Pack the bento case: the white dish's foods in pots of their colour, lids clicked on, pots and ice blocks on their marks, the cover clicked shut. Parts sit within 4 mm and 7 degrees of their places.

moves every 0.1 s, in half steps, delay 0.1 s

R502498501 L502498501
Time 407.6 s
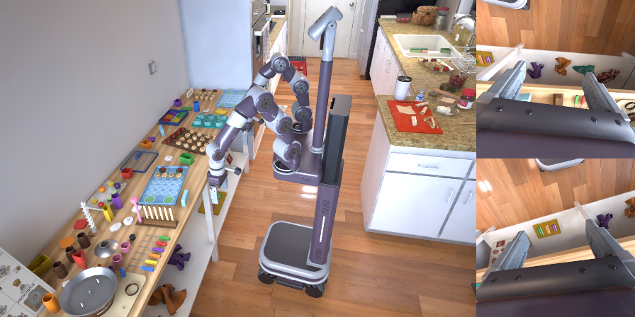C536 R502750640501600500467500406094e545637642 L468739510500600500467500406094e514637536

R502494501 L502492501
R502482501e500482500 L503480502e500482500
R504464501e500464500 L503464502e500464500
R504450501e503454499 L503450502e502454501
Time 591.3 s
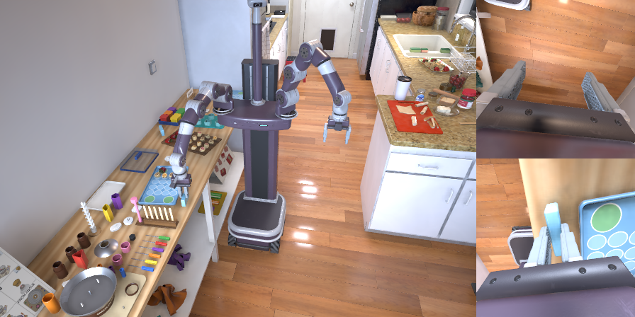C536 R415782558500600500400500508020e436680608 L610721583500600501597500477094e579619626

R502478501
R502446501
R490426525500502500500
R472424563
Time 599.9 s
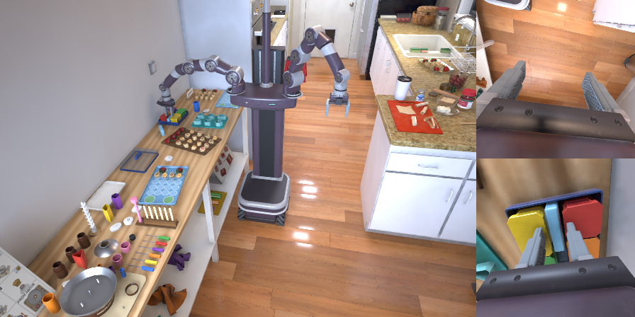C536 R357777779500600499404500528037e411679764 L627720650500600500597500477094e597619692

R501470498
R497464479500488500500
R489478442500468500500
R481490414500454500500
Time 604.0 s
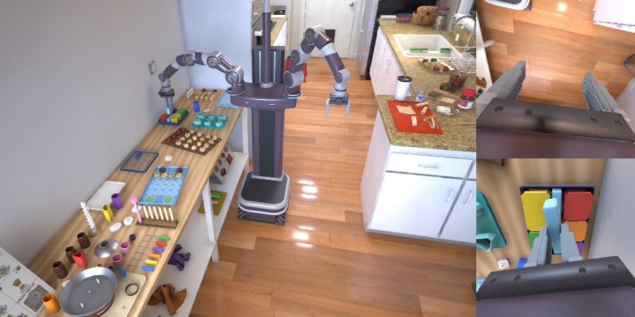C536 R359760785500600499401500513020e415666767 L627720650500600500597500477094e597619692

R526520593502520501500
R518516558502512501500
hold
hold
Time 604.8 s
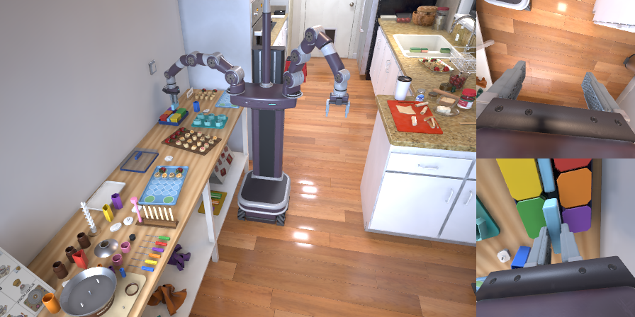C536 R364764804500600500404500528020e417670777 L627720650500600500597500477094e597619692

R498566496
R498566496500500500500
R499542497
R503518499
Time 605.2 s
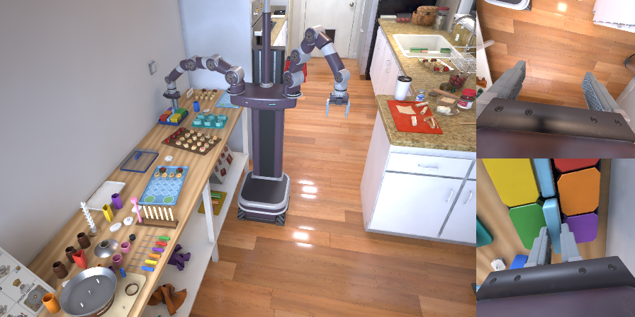C536 R364775803500600500404500528020e415679777 L627720650500600500597500477094e597619692

R503504499
hold
hold
R501496498500500500515
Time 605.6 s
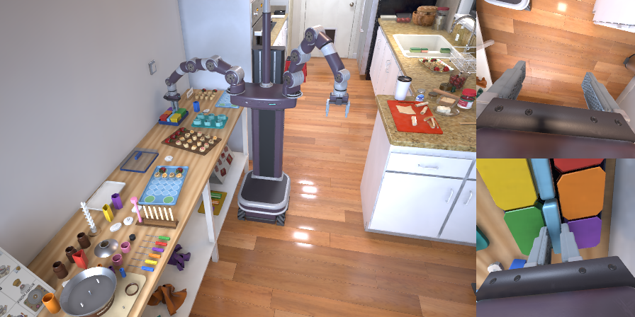C536 R364778803500600500404500528020e415681777 L627720650500600500597500477094e597619692

hold
hold
hold
R503496499
R503480499
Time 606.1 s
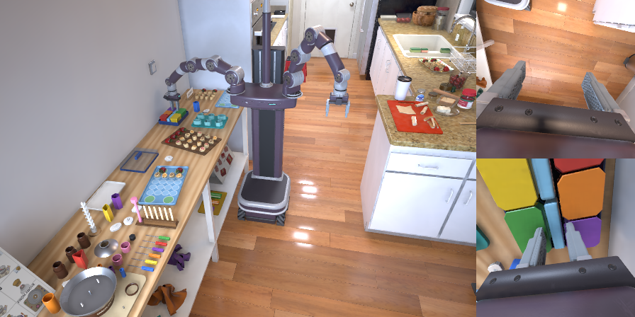C536 R364777803500600500404500528035e415681777 L627720650500600500597500477094e597619692

R499464494
R494466467500496500500
R489480434498494499500
R485486419498494499500
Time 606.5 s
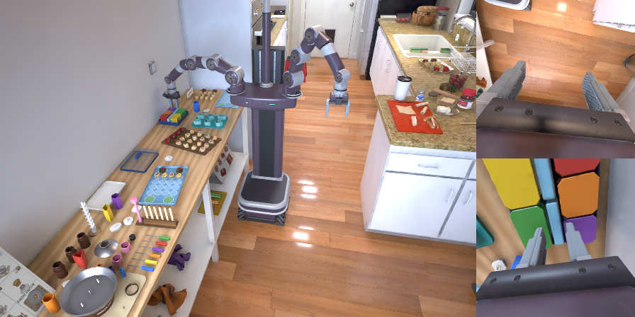C536 R364773802500600500404500528035e415676776 L627720650500600500597500477094e597619692

R484488417500494500500
R486488418499494502500
R487488423
R491492453500498500500
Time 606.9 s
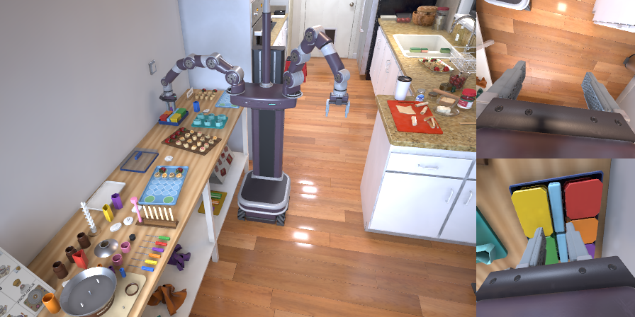C536 R360770783500600500403500523035e413671766 L627720650500600500597500477094e596619692

hold
R501498498
hold
hold
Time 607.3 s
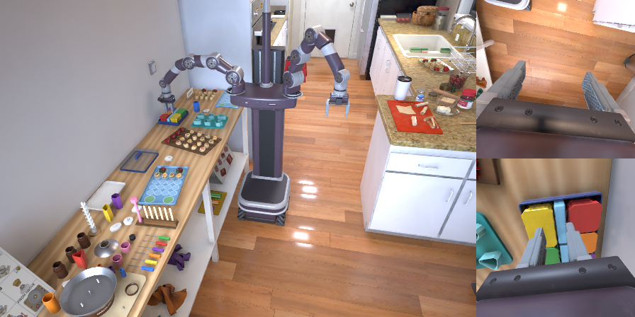C536 R359769777500600500402500522035e413670762 L627720650500600500597500477094e597619692

B504500500
B512500500
B521500500
R499498494500500500500 B529500500
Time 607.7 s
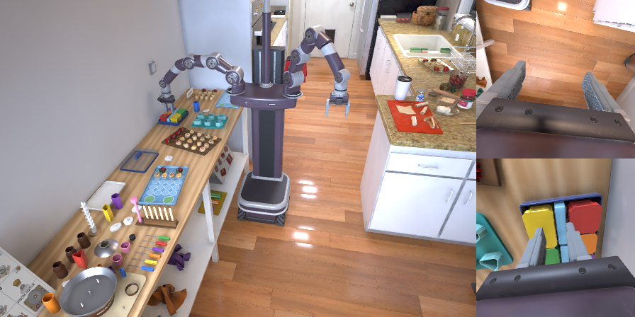C536 R359769776500600499402500522035e412670760 L627720649500600500597500477094e596619690

B537500500
B544500500
B551500500
B556500500
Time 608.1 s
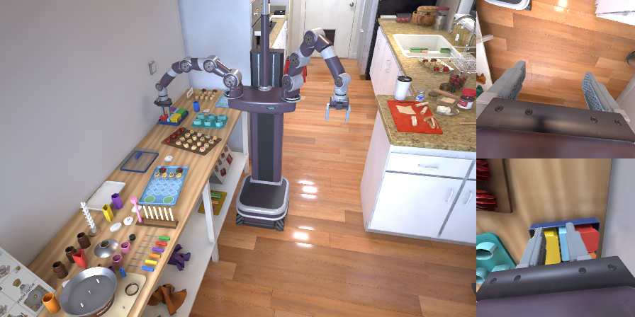C536 R355769761500600499402500522035e409670746 L623720633500600500597500477094e593619675

B562500500
B565500500
B569500500
B571500500
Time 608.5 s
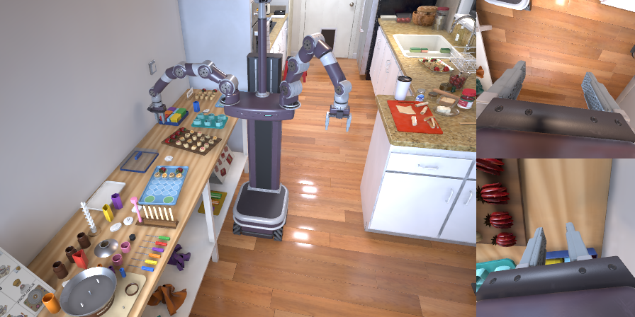C536 R349769736500600499402500522035e403670721 L617720608500600500597500477094e587619650

B572500500
B571500500
B570500500
B568500500
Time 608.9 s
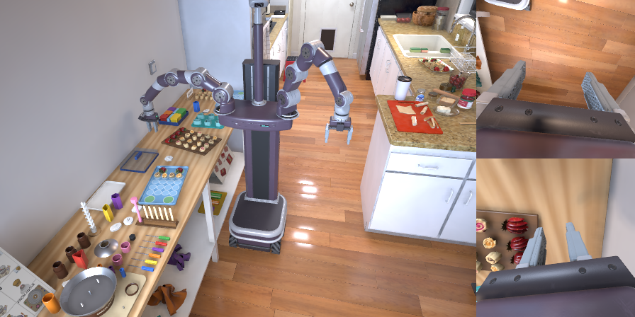C536 R342769705500600500402500522035e396670691 L610721578500600501597500477094e580619620

B565500500
B560500500
B555500500
B549500500
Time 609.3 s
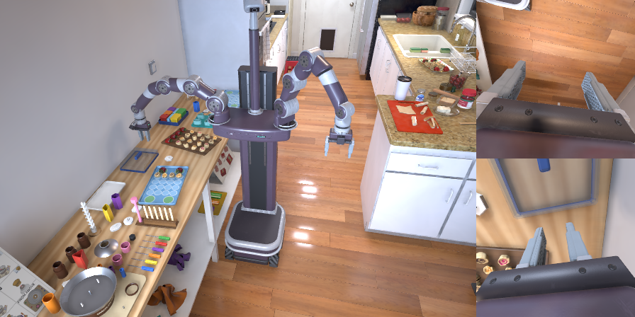C536 R336769678500600500402500522035e390670664 L604721550500600501597500477094e573619593

B543500501
B536500501
B527500500
B519500500
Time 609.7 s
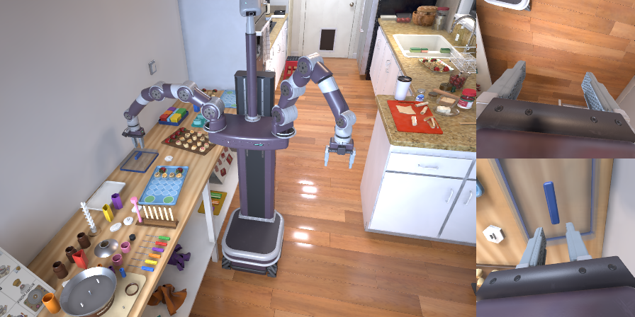C536 R332769659500600500402500522035e385670645 L600721532500600501597500477094e569619575

B511500500
hold
hold
hold
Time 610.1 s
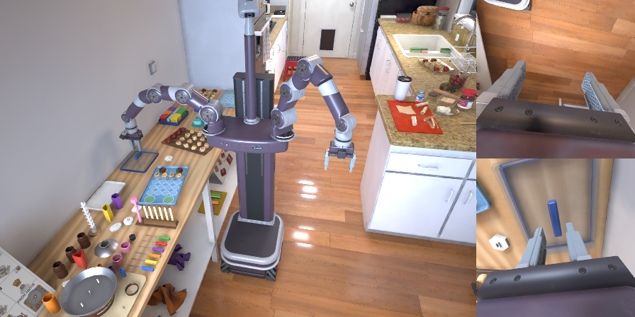C536 R330769654500600500402500522035e384670640 L599721526500600501597500477094e568619569

hold
hold
R500528490
R496556485502500501500
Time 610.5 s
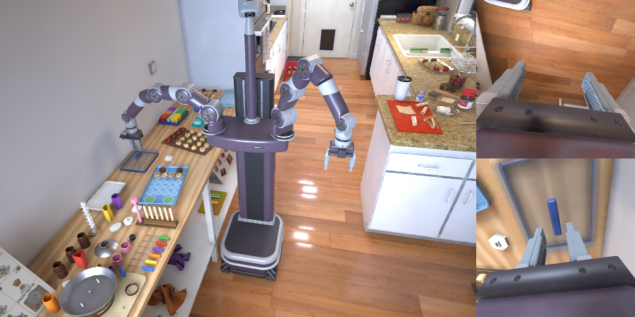C536 R331769655500600499402500522035e384670640 L599720527500600500597500477094e568619569

R498556489
R499536494
R501514498
R503502499
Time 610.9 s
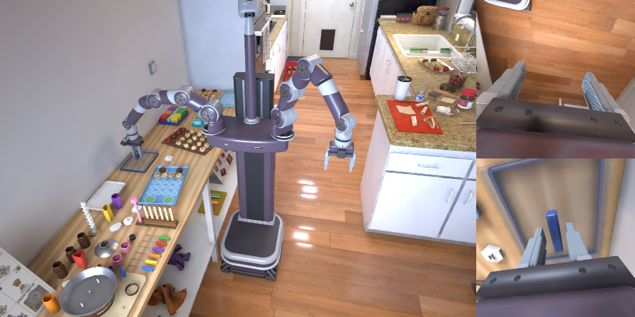C536 R330780652500600500402500522035e382678639 L598720527500600500597500477094e568619569

hold
hold
R502498501500500500465
hold
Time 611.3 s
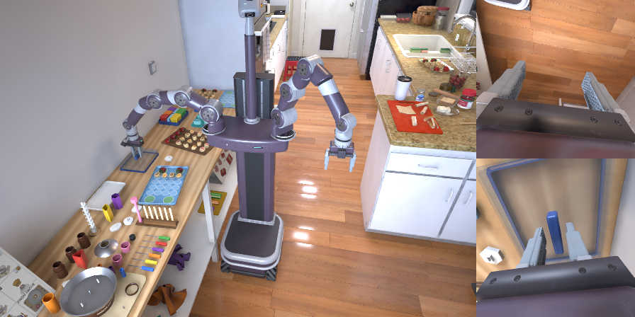C536 R330780652500600500402500522035e382678639 L599720527500600500597500477094e568619569

hold
hold
R501492498
R501464498
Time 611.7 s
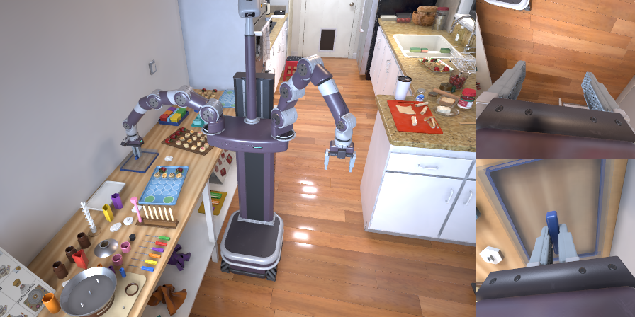C536 R330780652500600500402500522015e382678639 L599720527500600500597500477094e568619569

R504432501500502500500
R517406504500508500500
R525402505500512500500
R519436504498510499500
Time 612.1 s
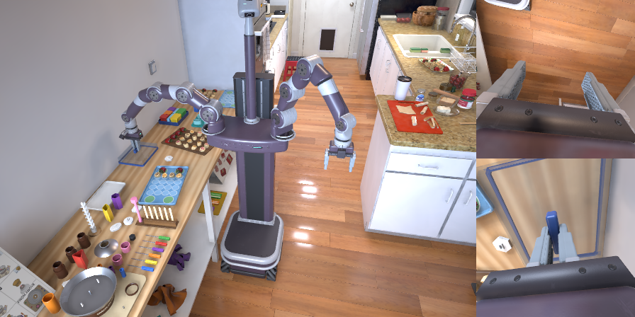C536 R332765653499600500403499526015e385668638 L598720527500600500597500477094e568619569

R509476501499504497500
hold
hold
hold
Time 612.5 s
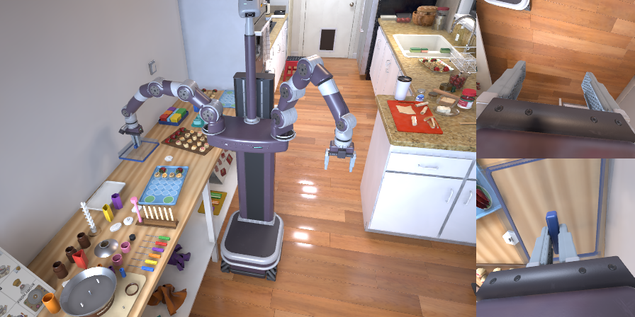C536 R333760653501600500404501528015e387661638 L599720527500600500597500477094e568619569

hold
B498500500
B493500500
B485500500
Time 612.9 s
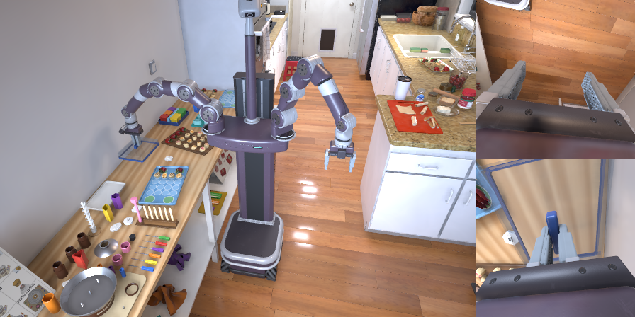C536 R333760653501600500404500528015e387662639 L599721527500600501597500477094e568619570

B477500500
B469500500
B462500500
B456500500
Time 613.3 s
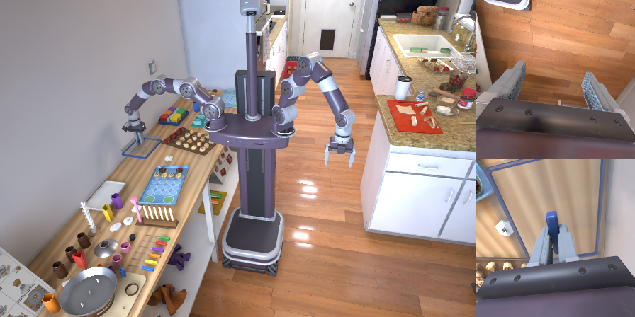C536 R336760664501600500404500528015e389662648 L601721538500600501597500477094e570619579

B450500500
B444500500
B439500500
B435500500
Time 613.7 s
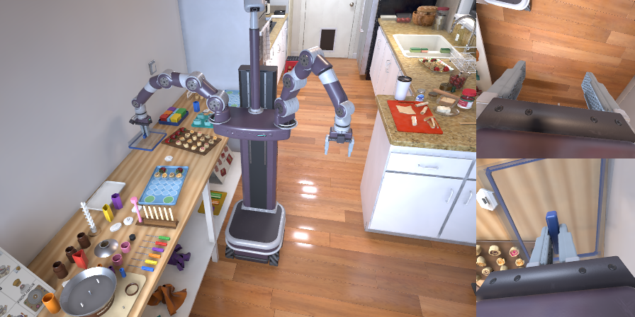C536 R340760682501600500404500528015e394662668 L605721556500600501597500477094e575619599

B433500500
B430501500
B428501500
B427500500
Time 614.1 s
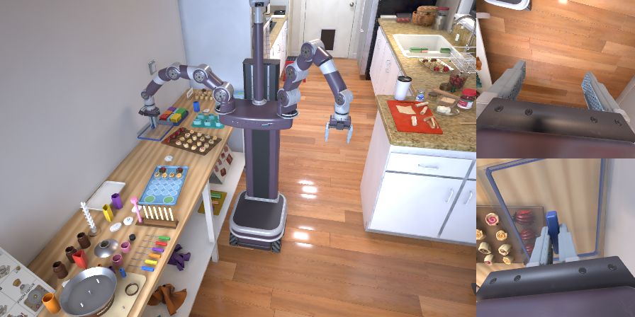C536 R348760714501600500404501528015e401662696 L613720588500600501597500477094e581619627

R502496501 B428500500
B429500499
B432500499
B434500500
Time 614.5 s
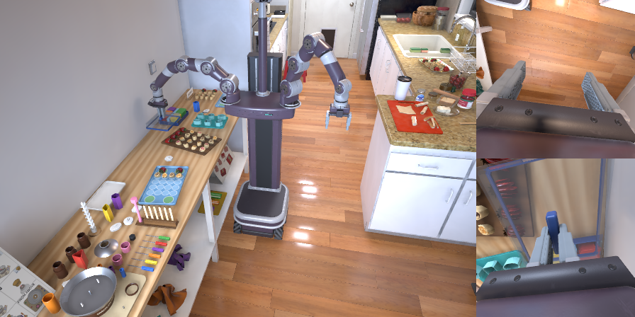C536 R355760745500600500404500529015e408662726 L620720619500600500597500477094e589619657

B439500500
B443500500
B448500500
B454500500
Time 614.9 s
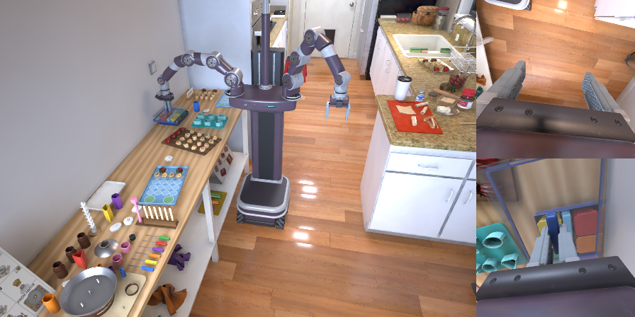C536 R360760768500600500404500529015e414662753 L625720641500600500597500477094e595619683

B460500500
B467500500
B475500500
B482500500
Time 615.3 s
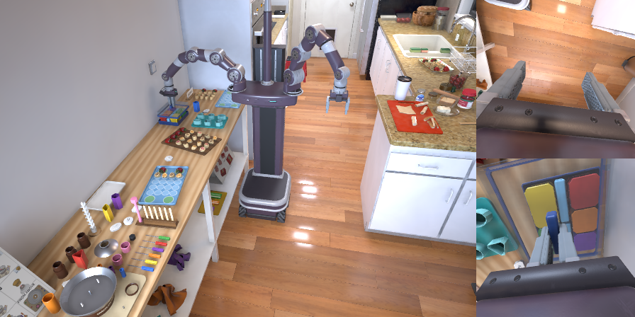C536 R364760785500600500404500529015e418662770 L629720659500600500597500477094e599619700

B490500500
hold
hold
hold
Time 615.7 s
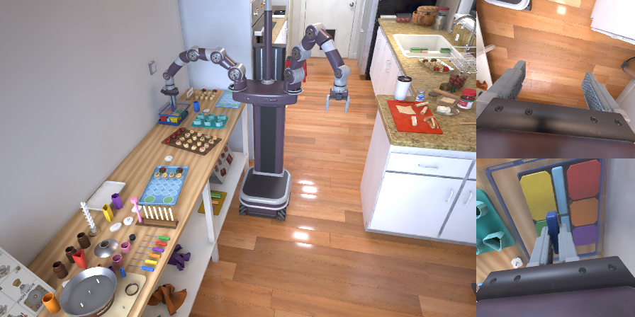C536 R365760790500600500404500529015e419662775 L630720663500600500597500477094e600619705

hold
hold
R487524515
R474548524499498502500
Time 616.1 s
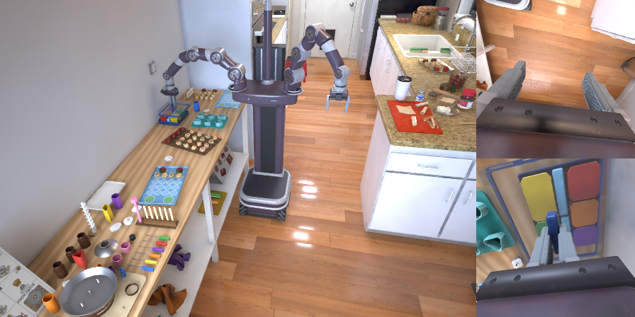C536 R365761790500600500404500528015e419662775 L630720663500600500597500477094e600619705

R480554518
R490542508
R500530500
R504522498
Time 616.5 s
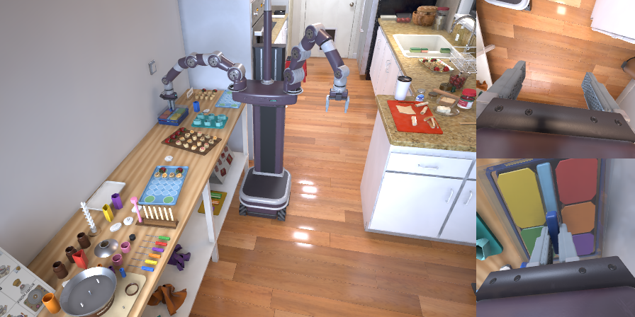C536 R361772793500600500404500528015e415672777 L630720663500600500597500477094e600619705

R503518499
R502520501
R503520499
R503526499
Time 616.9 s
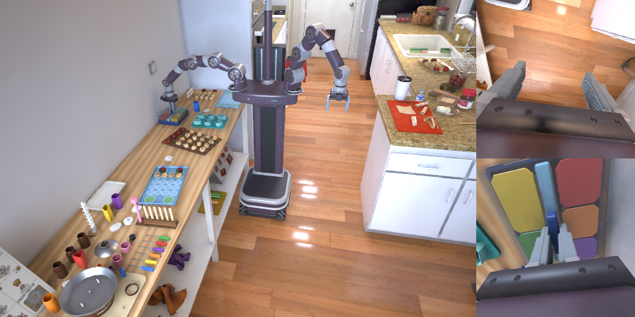C536 R361774793500600500404500528015e414676777 L631721663500600501597500477094e600619705

R503528499
hold
hold
R503512502500500500521
R502500501
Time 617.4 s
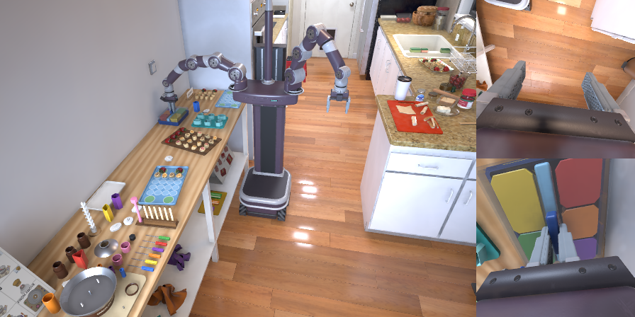C536 R361775792500600500404500528015e414677777 L631721663500600501597501477094e600619705

R497492501
R500484500
R504462501
R503436499
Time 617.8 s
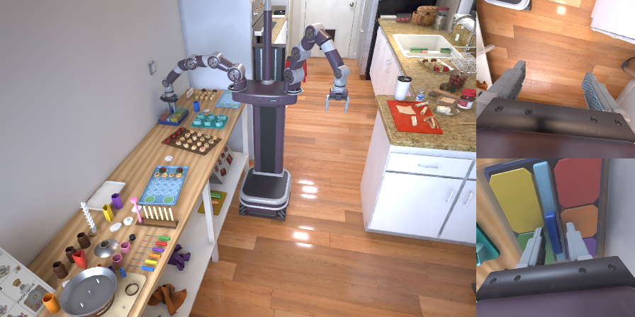C536 R360774793500600500404500528036e414676777 L630720663500600500597500477094e600619705

R503422499
R503422499
R503420499
R503426499
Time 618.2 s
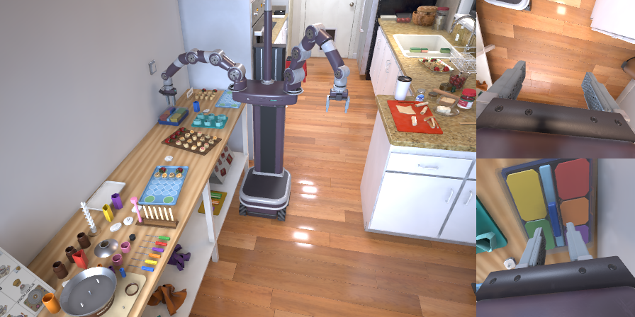C536 R361760793499600500404499528036e417665776 L630720663500600500597500477094e600619705

R503452499
R502482501
R500498500
hold
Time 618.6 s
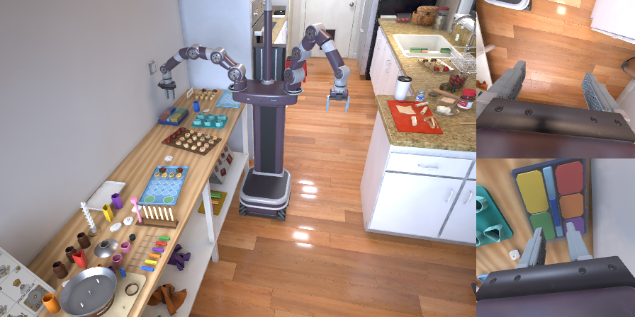C536 R361750793499600500404499528036e419658776 L630721663500600500597500477094e600619705

hold
R503498499
hold
hold
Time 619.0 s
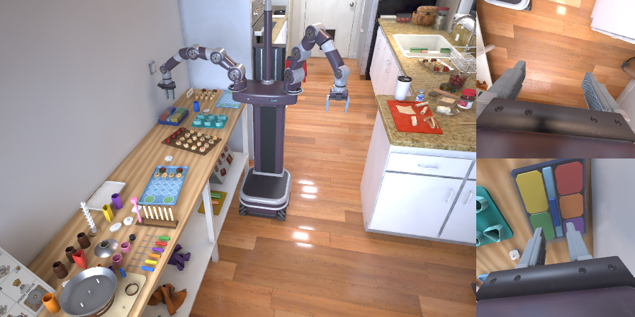C536 R361750793500600500404500528036e419659776 L630720663500600500597500477094e600619705

hold
hold
hold
hold
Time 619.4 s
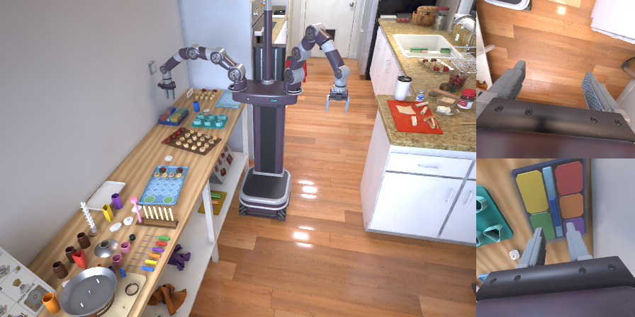C536 R361750793500600500404500528036e419659776 L630720663500600500597500477094e600619705

hold
hold
hold
hold
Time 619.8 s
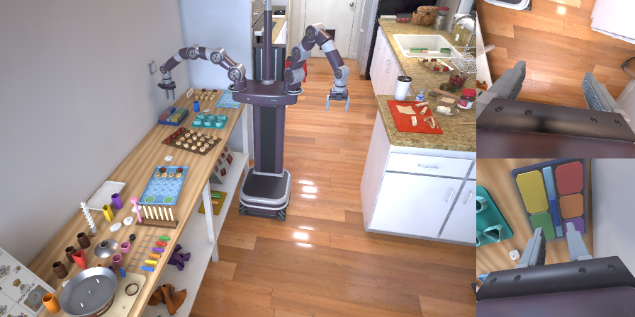C536 R361750793500600500404500528036e419659776 L630720663500600500597500477094e600619705

done
